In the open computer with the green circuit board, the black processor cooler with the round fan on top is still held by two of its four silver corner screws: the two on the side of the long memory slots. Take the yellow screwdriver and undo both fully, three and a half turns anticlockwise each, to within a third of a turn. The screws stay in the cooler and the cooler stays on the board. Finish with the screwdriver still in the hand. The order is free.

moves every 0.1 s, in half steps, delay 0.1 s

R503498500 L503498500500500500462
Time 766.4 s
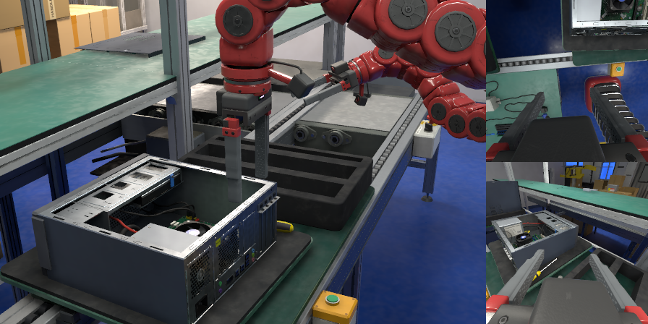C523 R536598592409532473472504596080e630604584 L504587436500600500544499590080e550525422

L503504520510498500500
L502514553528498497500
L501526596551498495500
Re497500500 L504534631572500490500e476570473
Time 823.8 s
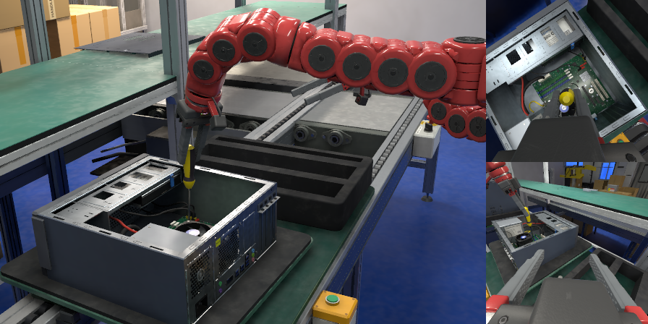C523 R537598592409532473472504596080e630604583 L473611522476592531584504554023e537548487

L500516500503450498500e529518536
L499514498503434498500e535520544
L500514497505420496500
L500516497505416496500
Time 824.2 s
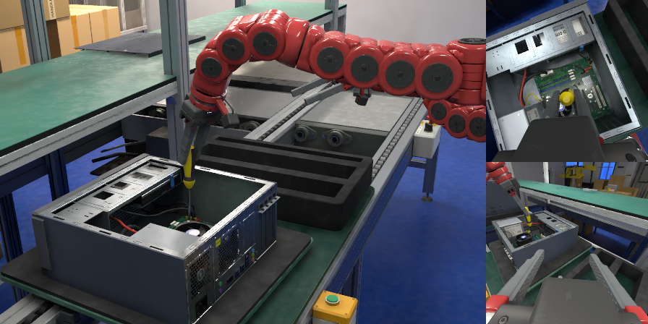C523 R537598592409532473472504596080e630604584 L473611522468592523564503577023e542551493

L498516494506414498500
L501514494505414496500
L501514494505414496500
L499514496505416496500
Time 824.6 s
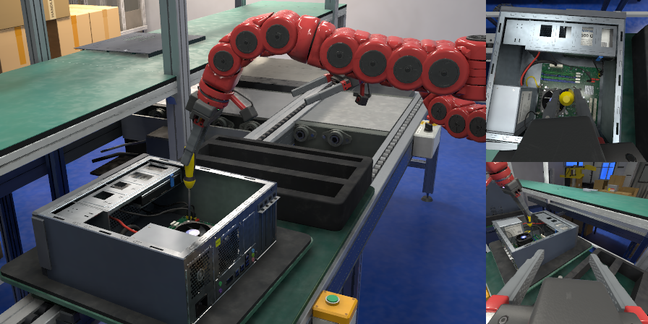C523 R537598592409532473472504596080e630604583 L473611522461592509522499598023e547549501

L499514496505426496500
L501514494505442496500
L501508492504464499500
L502502493
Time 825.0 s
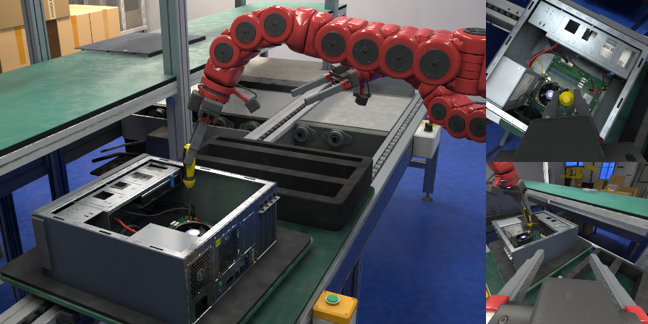C523 R537598592409532473472504596080e630604584 L472611522461592497487498599023e545546505

L502494493503492500500
L504488495501496502500
L505486496
R503496498
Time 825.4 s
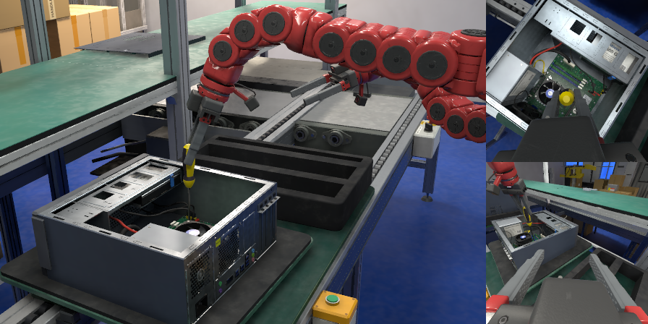C523 R536599592409532473472504596080e630604583 L472610522460592497484497599023e546547505

hold
hold
hold
hold
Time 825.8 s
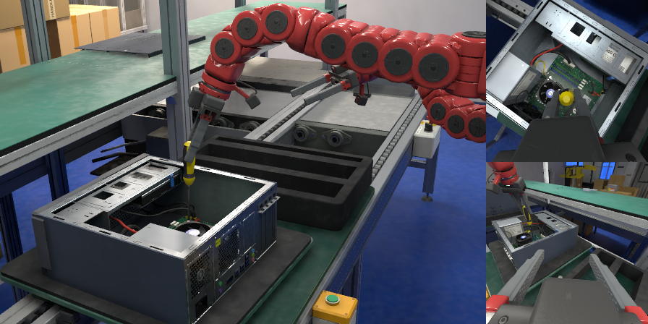C523 R536599592409532473472504596080e630604584 L472610521460592496483497599023e547547506

hold
hold
hold
L503500498
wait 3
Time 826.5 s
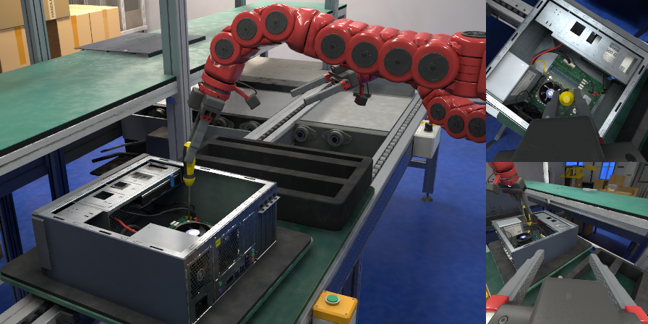C523 R536599592409532473472504596080e630604583 L472610521460592496483497599023e547547506

hold
L504498499500522503500
L504498499498550504500
L503498498495588504500
L500492497494616505500
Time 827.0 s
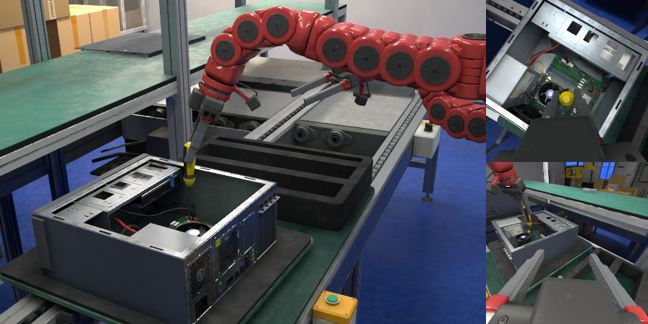C523 R537599592409532473472504596080e630604584 L473610522459591502498497600023e548552503

L500494497494636505500
L502496499494640505500
L503496500495624504500
R502498499 L504496502497600502500
